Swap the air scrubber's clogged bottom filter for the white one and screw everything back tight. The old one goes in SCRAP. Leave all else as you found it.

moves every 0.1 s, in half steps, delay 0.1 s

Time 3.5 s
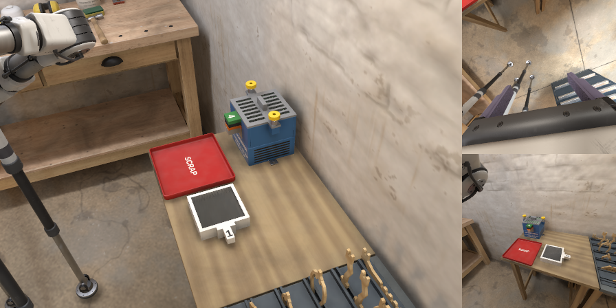C540 R371624389500600500513500401110e410594466

hold
B505498500
B516494500
B531488500
B543483500
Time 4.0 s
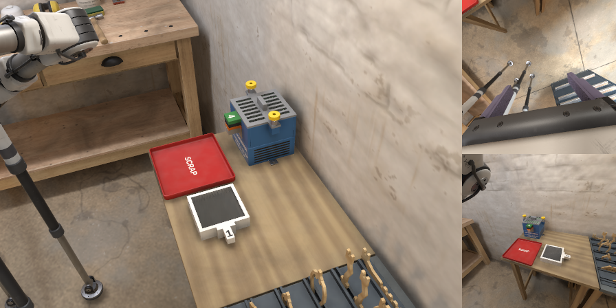C540 R377624388501600500513500401110e416594465

B550480500
B550480500
B543483500
B531488500
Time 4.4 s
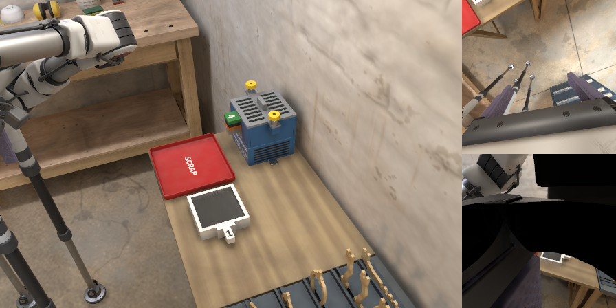C540 R399625382500600500513500401110e437594459

B516494500
hold
hold
hold
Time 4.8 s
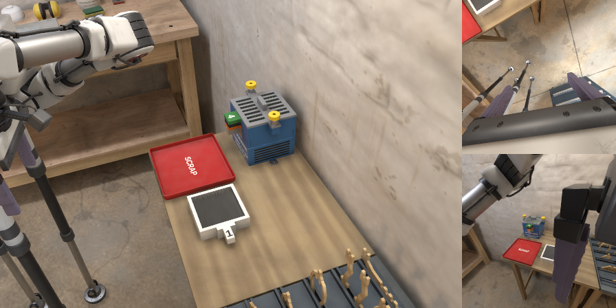C540 R403624382500600500513500401110e442594459

hold
hold
hold
hold
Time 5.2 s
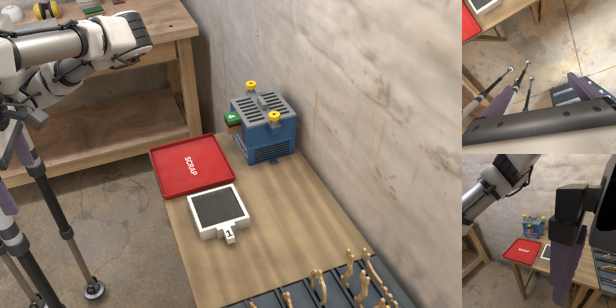C540 R403624382500600500513500401110e441594459

R513492510
R526486525500500500460
R550496546500498500460
R568514565500496500460
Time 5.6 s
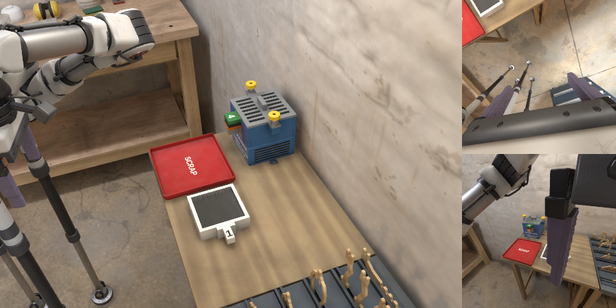C540 R408623387500600500514500401103e443595464

R580526575500496500460
R583530575500496500467
R583530575500496500500e515536594
R582530577500496500500e496512603
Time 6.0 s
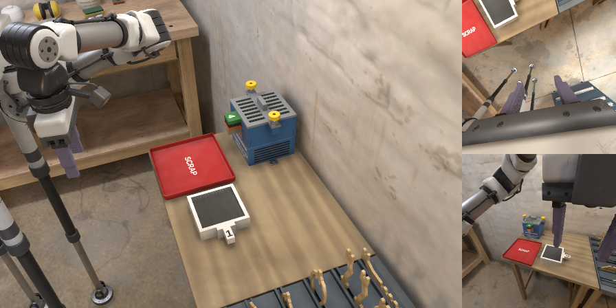C540 R426629402500600500517500401056e449604484

R582530577e489510602
R580530575501496499500e482506594
R582532577e480510589
R583530575500496500500e480518580
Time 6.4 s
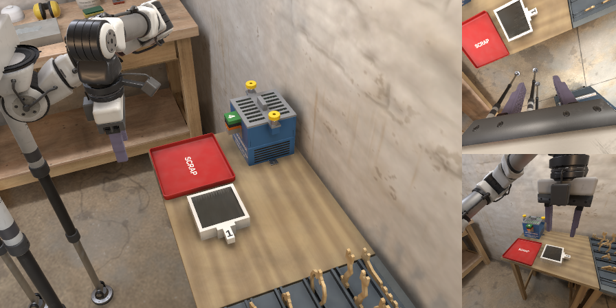C540 R445636421500600500519500402056e445606505

R582530577500494500500e476514576
R583530575e472504569
R582530577501496499500e475510560
R582532577500496500500e482526551
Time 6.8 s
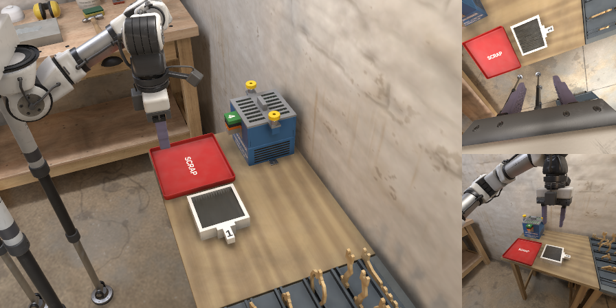C540 R461642435500600500522500403056e440609520

R583532575500496500500e478514546
R583532575501496499500e474498539
R580528575501496499500e481502529
R580530575500496500500e489522527
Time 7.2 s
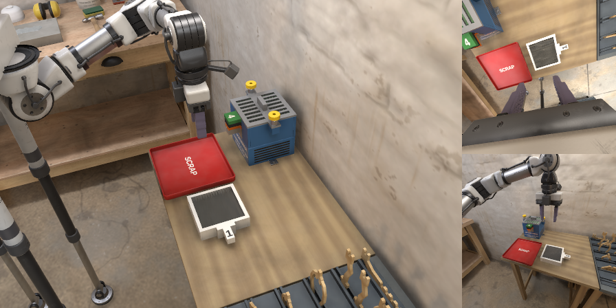C540 R478649451500600500525500403056e436611528

R583532575500496500500e494528522
R582532577501494499500e498522513
R580530575e500520508
R582530574500496500500e503518503
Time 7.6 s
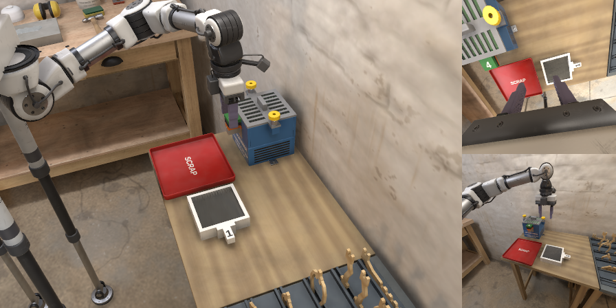C540 R496655467500600500528500404056e435616531

R583532575500496500500
R582532574500496497500
R580534573500496497500
R576534568501496499500
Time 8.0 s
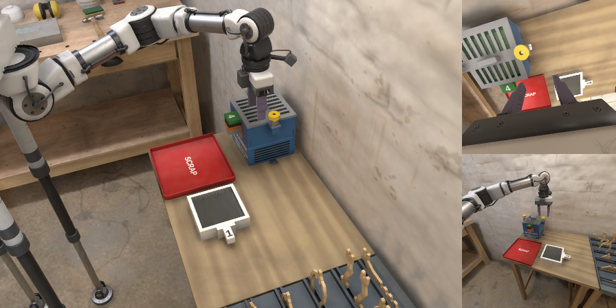C540 R515663485500600499532500405056e438621530

R557536551
R536532529e510510487
R517522512
R504510502
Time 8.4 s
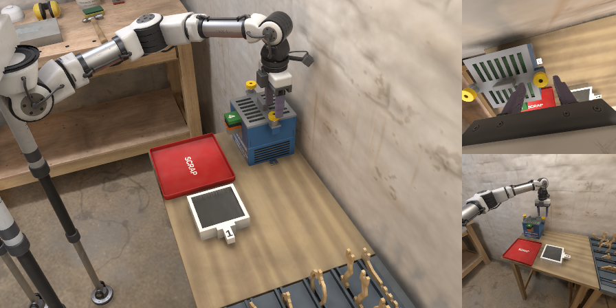C540 R522668491500600500532500405056e440624527

R500504497
hold
hold
R500500500
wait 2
R497506494500514500490
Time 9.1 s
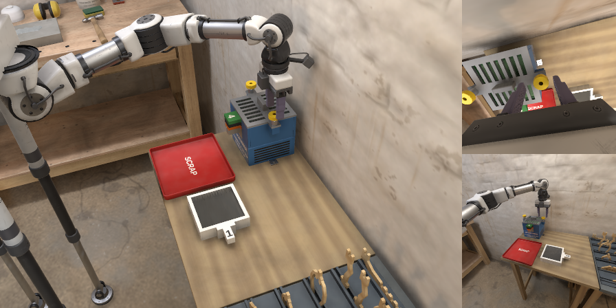C540 R522669491500600500532500405056e440624527

R496514490500530500486
R499518493500538500500
R500516497500540500483
R500512500500550500500e501506501
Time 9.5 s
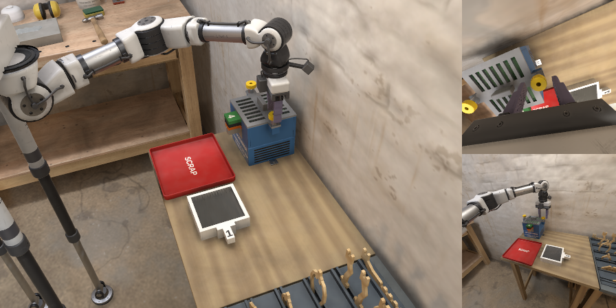C540 R522672490500600500508500400039e440627527

R500506500500556500500e499500501
R500502500500540500500
hold
hold
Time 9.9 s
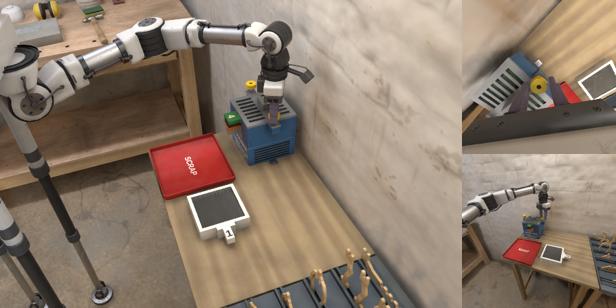C540 R522673490500600500480500402039e440627528

R500500500500500500483
hold
hold
hold
hold
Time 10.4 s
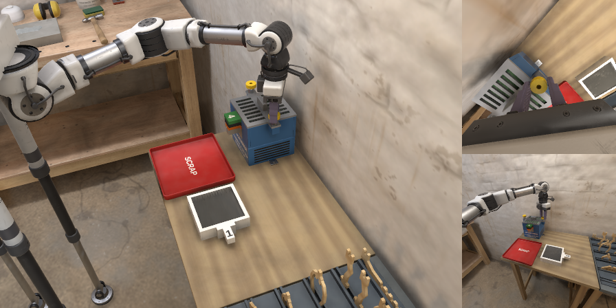C540 R522673490500600500480500402030e440627528

hold
R499500499497492500500
R499500499499454501500
R499500499500410500500e500496500
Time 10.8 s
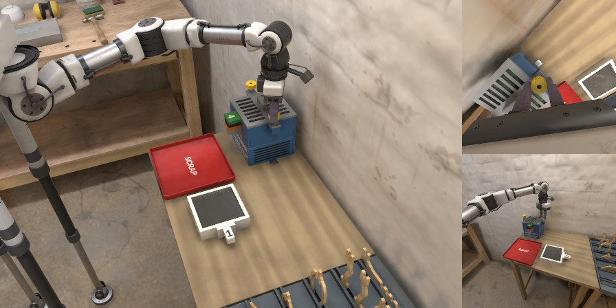C540 R522673490500600500493500400030e440627528

R500500500500390500490
R500500500500386500500e500494500
R500500500500386500500
R499500499500386500500e500492500
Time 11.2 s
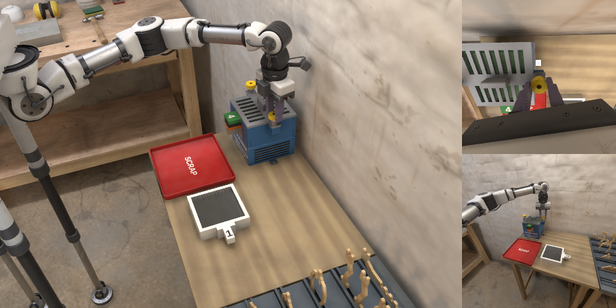C540 R522673490500600500568500427029e440626528

R499500499500386500500
R500500497500386500500e499490499
R500500497499386501500
R501500499499386501500
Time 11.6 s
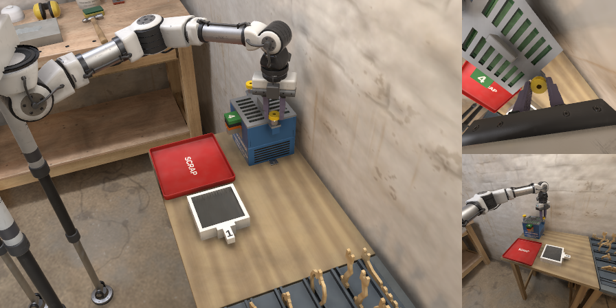C540 R522673490500600500600500501029e440625528

R500500500500386500500e501490499
R500500500501394501510
R500500500501436501500
R500500500500488500500
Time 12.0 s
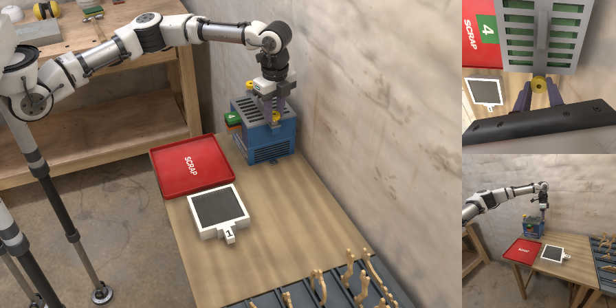C540 R522673490500600500577500564029e440624528

R499500499500546500500
R500500500500590500500e500504500
R500500500500610500500
R500500500500612500500e501504499
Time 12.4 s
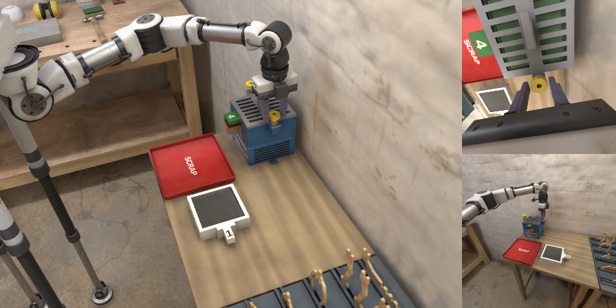C540 R522673490500600500599500517039e440625528

R500500500500612500500
R501500501500612500500e501502499
R500500500500612500500
R500500500500612500500
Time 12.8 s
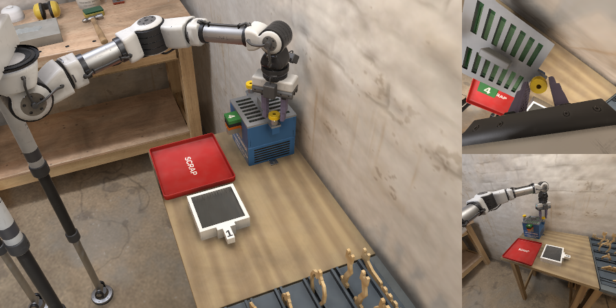C540 R522673490500600500573500432039e440626528

R500500500500612500500e501506499
R500500500500612500500
R500500500499612499500e497498503
R500502500499604499483
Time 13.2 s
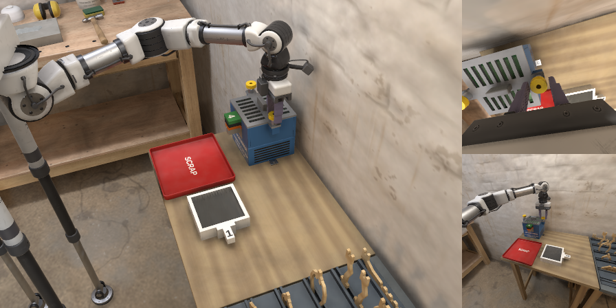C540 R522673489500600500510500400039e440627528

R500500500500562500500
R500500500500512500500
R500498500500454500500
R499500499500410500500e500494500
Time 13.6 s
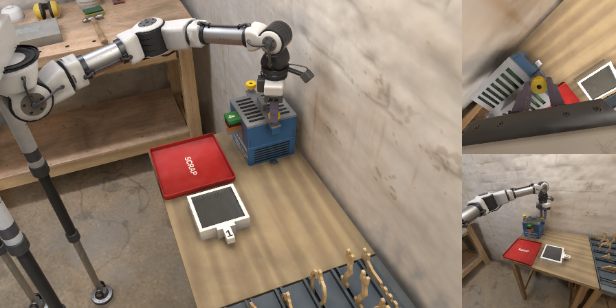C540 R522673490500600500496500400030e440627528

R499498499500388500500
R499498499500386500500
R499498499501386501490e499492499
R499498499501386501500
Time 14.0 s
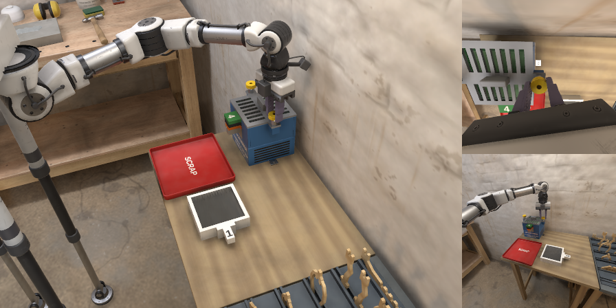C540 R522673490500600500578500437029e440626528

R499498499501386501500e500492497
R499498499500386500500
R501498499500386500500e499492499
R500498500500386500500
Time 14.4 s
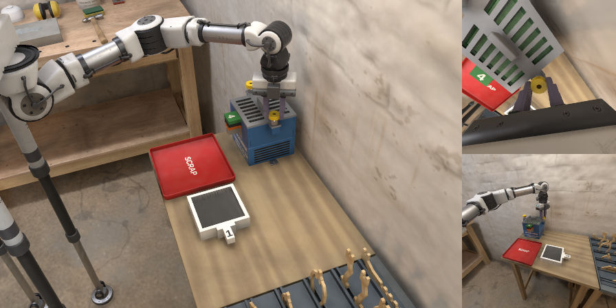C540 R522673490500600500600500505029e440625528

R500498500500386500500e497488500
R500498500500394500500
R500498500500432500500
R499498499500474500500
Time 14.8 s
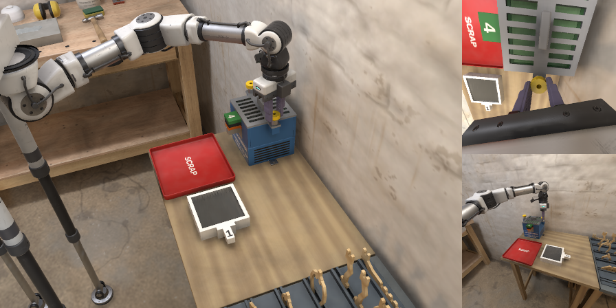C540 R522673490500600500573500568029e440624528

hold
hold
R500500500499504501510
R500500500499516501500
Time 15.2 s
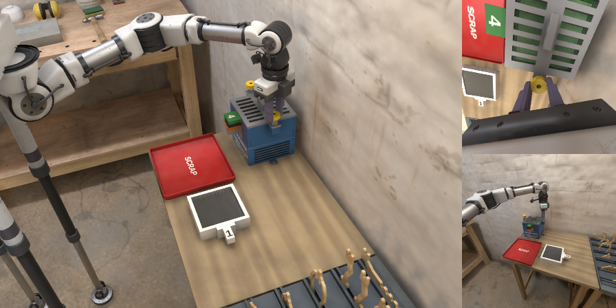C540 R522673490500600500574500568029e440624528

R500500500500552500500
R499500499500590500500e499502501
R500500500500610500500
R500498500500614500500e500504500
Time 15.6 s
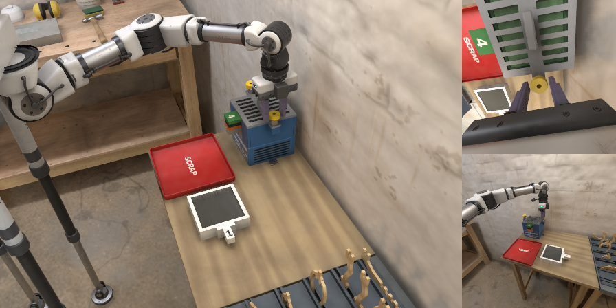C540 R522673490500600500598500520039e440625528

R500500500499614501500
R500500500500614500500e500502500
R500500500500614500500
R499500501500614500500
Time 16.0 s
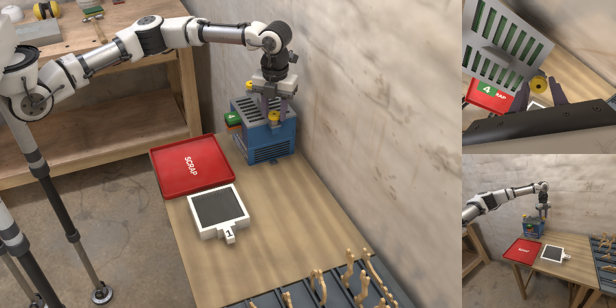C540 R522673490500600500580500441039e440626528

R500500500500614500500e500504500
R501502501500614500500
R500500500500614500500e500502500
R500500500500606500483
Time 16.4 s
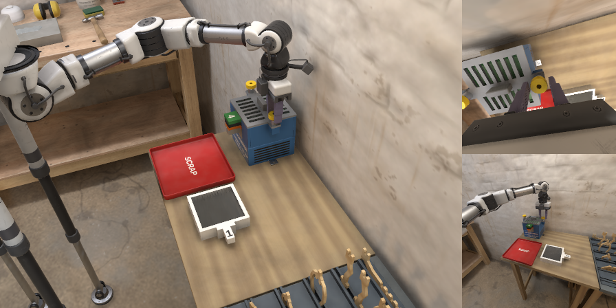C540 R522673490500600500510500401039e440627528

R500500500500564500500
R500500500500510500500
R500500500500452500500e500496500
R500500500500410500500
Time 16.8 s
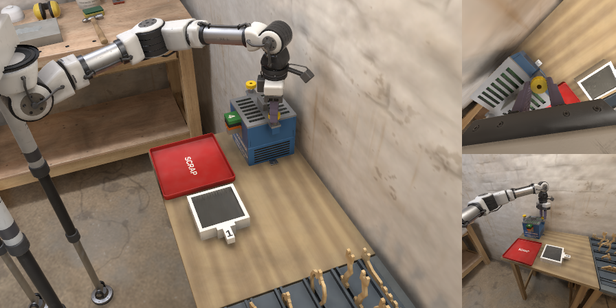C540 R522673490500600500497500400030e440627528

R500500500500390500500e500494500
R500500500500386500500
R500500500500386500490e496488501
R500500500500386500500
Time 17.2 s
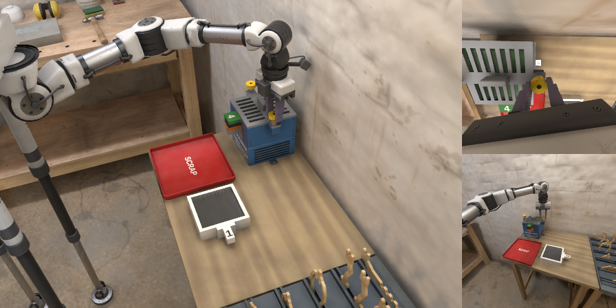C540 R522673490500600500570500429030e440626528

R500500500500386500500
R500498500500386500500e500494500
R500498500501386501500
R500498500501386501500e500492497
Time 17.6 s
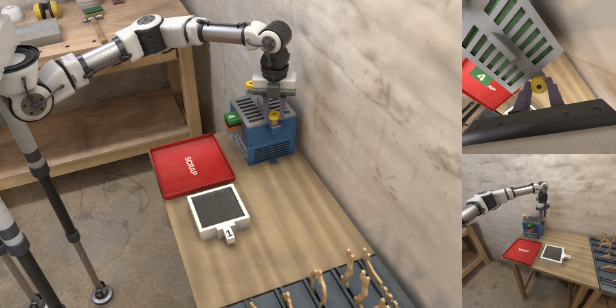C540 R522673490500600500600500504030e440625528

R500498500499386501500
R500498500499394501510e499488499
R500498500501436501500
R500500500501488501500
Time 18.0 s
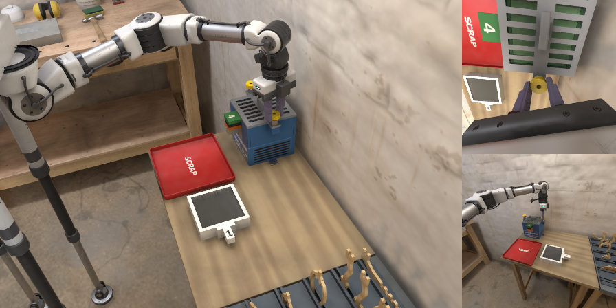C540 R522673490500600500574500567030e439623528

R500500500500546500500
R500500500499590501500
R500500500500610500500e500504500
R500500500500614500500
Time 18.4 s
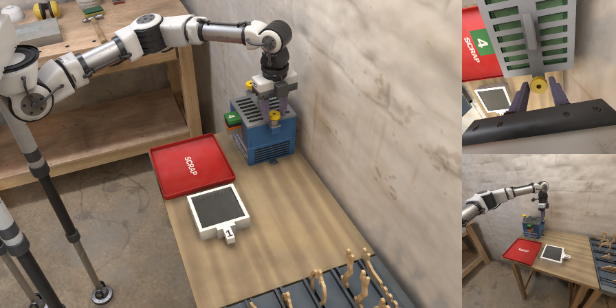C540 R522673490500600500598500520040e440625528

R500500500500614500500
R500500500500614500500e504508499
R500500500500614500500
R500500500500614500500e501502499
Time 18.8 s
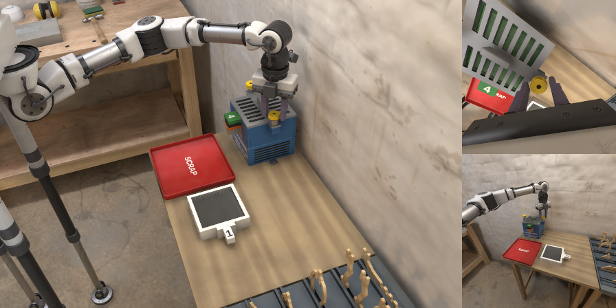C540 R522673490500600500574500433040e440626528

R499502499500614500500
R500500500500614500500e500504500
R500500500500614500500
R500500500499606499482e503500500
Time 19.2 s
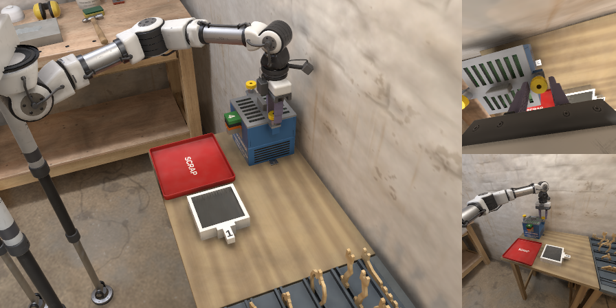C540 R522673490500600500510500401040e440627528

R500500500500564500500
R500498500500512500500
R500500500500452500500
R500500500500410500500e500498500
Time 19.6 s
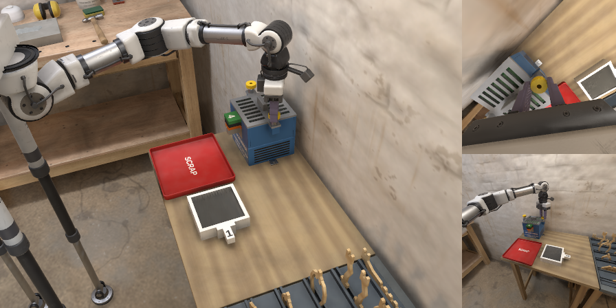C540 R522673490500600500497500400030e440627528

R500500500500390500500
R500500500500386500500e500494500
R500500500500386500500
R500500500500386500500e501490499
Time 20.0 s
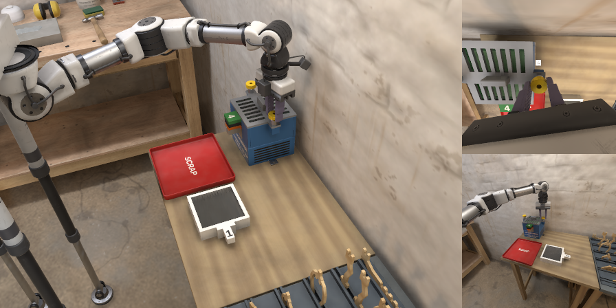C540 R522673490500600500570500429030e440626528

R500500500500386500500
R500500500500386500500e501492499
R500500500501386501500
R500500500501386501500e502494496
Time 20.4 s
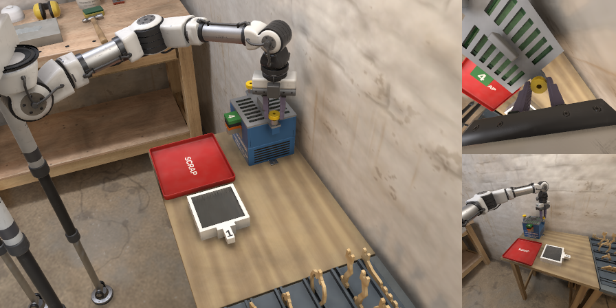C540 R522673490500600500600500504030e440625528

R500500500499386501500
R500500500499394501500e497490500
R500500500500432503500
R500500500501474501500
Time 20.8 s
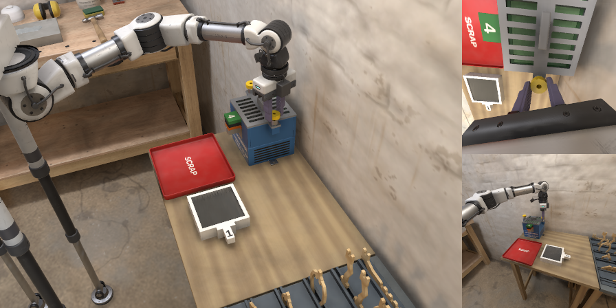C540 R522673490500600500574500568030e439623528

hold
hold
R500500500499504501510
R500500500499514501509
R500500500500552500500
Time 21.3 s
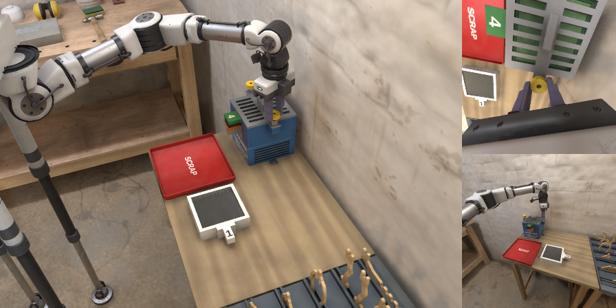C540 R522673490500600500575500566030e439624528

R500500500500590500500e504506499
R500500500499610501500
R500500500500614500500e500504500
R500502500500614500500
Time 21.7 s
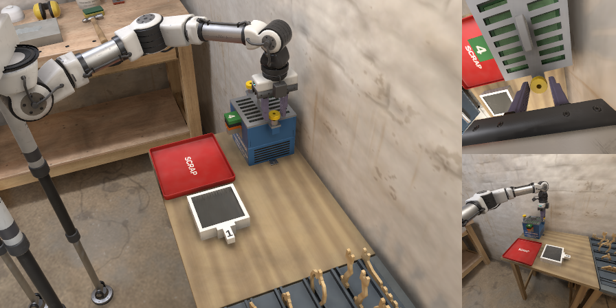C540 R522673490500600500600500499039e440625528

R500500500500614500500e501502499
R499500499500614500500
R500500500500614500500
R500500500500614500500e501504499
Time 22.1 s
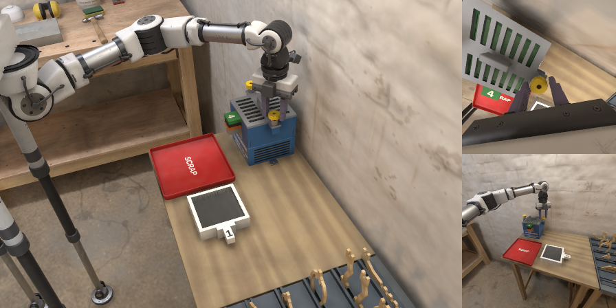C540 R521672490500600500574500433039e440627528

R500500500500614500500
R500500500500614500500e501502499
R500500500500604500483
R500500500500564500500
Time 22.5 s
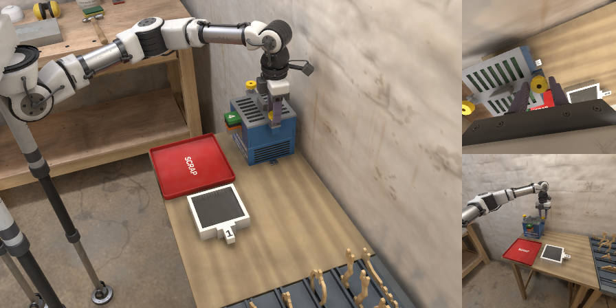C540 R522673490500600500500500400039e440627528

R500500500500512500500
R500500500500452500500e500496500
R500500500500410500500
R500500500500390500500e500494500
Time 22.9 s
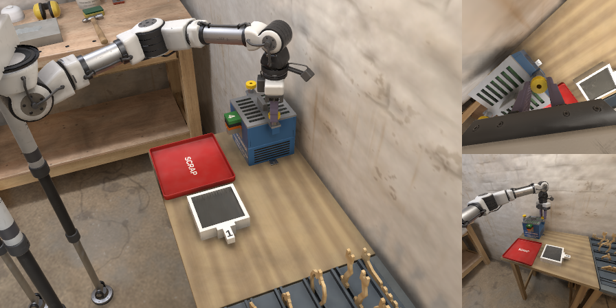C540 R522673490500600500506500400031e440627528

R500500500500386500500
R500500500500386500500e501490499
R500500500500386500500
R500500500500386500500e500494500
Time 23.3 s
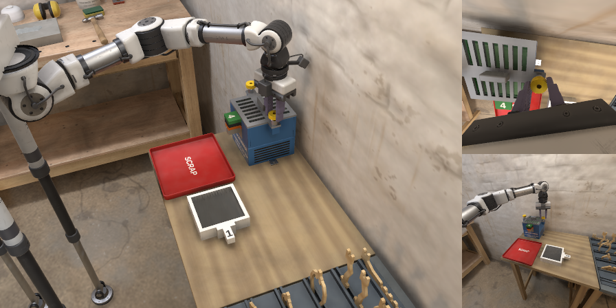C540 R522673490500600500577500437031e440626528

R500500500501386501500
R500500500501386501500e500492497
R500500500501386501500
R500500500500386503500e502492496
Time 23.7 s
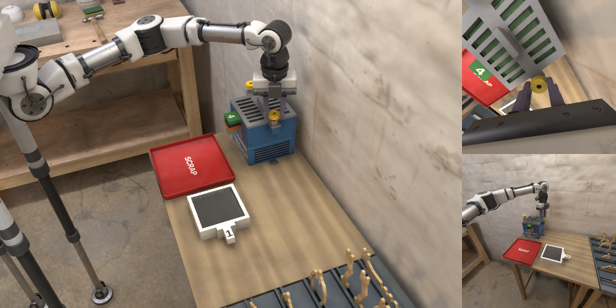C540 R522672490500600500597500525031e440625528

R500500500499394501510
R500500500500436500508
R500500500500488503500
R500500500499546501500e499496499
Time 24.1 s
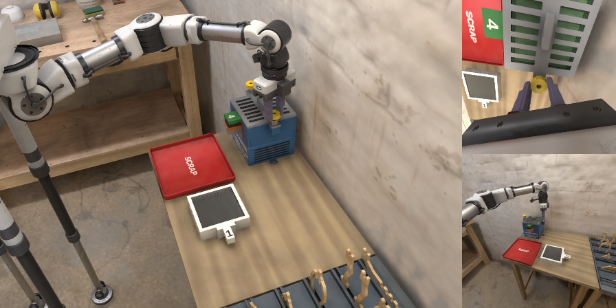C540 R522672490500600500575500566035e440624528

R500500500500590500500
R500498500500610500500
R499500499500614500500e503506500
R500502500500614500500
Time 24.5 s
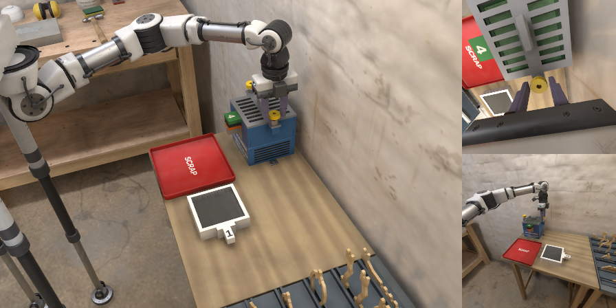C540 R522672490500600500600500499039e440625528

R500500500500614500500
R500500500500614500500e500504500
R500500500500614500500
R500500500500614500500e501504499
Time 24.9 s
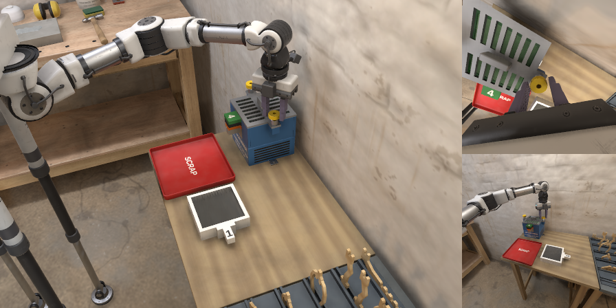C540 R522672490500600500574500433039e440626528

R500500500499614499500
R500500500499614499500e501502501
R500500500500606500483
R500500500500564500500
